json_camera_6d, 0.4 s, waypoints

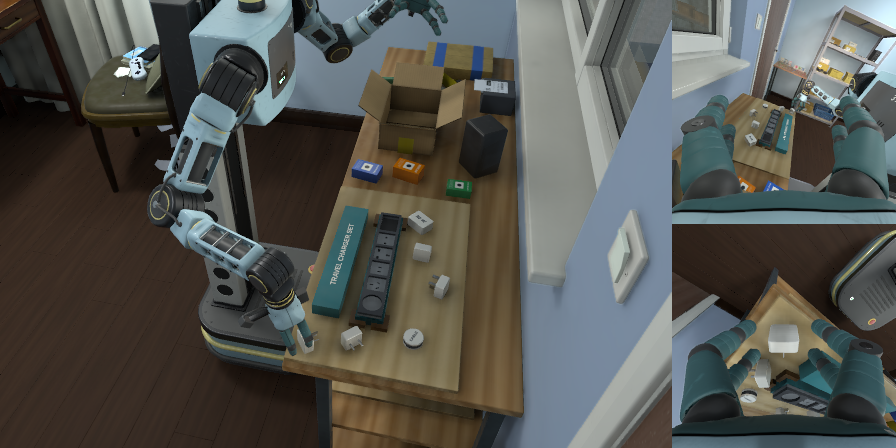R -91 232 1157, 13 66 74, -45 -62 64, 57, tips 19 -36 131, 19 36 131, -19 36 131, -19 -36 131. L 213 -539 1413, -10 74 -67, -94 -28 -17, 112, tips 19 66 131, 19 -66 131, -19 -66 131, -19 66 131. Base. Camera 1045, 0 -72 -69
{"right": {"position": [-0.091, 0.232, 1.157], "rotation": [-0.882, 0.419, -0.217, -0.453, -0.623, 0.638], "gripper": 0.057, "thumb": [0.019, -0.036, 0.131], "index": [0.019, 0.036, 0.131], "middle": [-0.019, 0.036, 0.131], "ring": [-0.019, -0.036, 0.131]}, "left": {"position": [0.213, -0.539, 1.413], "rotation": [0.319, -0.613, -0.723, -0.943, -0.284, -0.175], "gripper": 0.112, "thumb": [0.019, 0.066, 0.131], "index": [0.019, -0.066, 0.131], "middle": [-0.019, -0.066, 0.131], "ring": [-0.019, 0.066, 0.131]}, "base": [0.000, 0.000, 0.000]}

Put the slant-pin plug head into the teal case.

{"right": {"position": [-0.090, 0.260, 1.184], "rotation": [-0.880, 0.424, -0.213, -0.455, -0.626, 0.633], "gripper": 0.047, "thumb": [0.019, -0.032, 0.131], "index": [0.019, 0.031, 0.131], "middle": [-0.019, 0.031, 0.131], "ring": [-0.019, -0.031, 0.131]}, "left": {"position": [0.213, -0.539, 1.412], "rotation": [0.318, -0.613, -0.723, -0.943, -0.284, -0.174], "gripper": 0.112, "thumb": [0.019, 0.066, 0.131], "index": [0.019, -0.066, 0.131], "middle": [-0.019, -0.066, 0.131], "ring": [-0.019, 0.066, 0.131]}, "base": [0.000, 0.000, 0.000]}
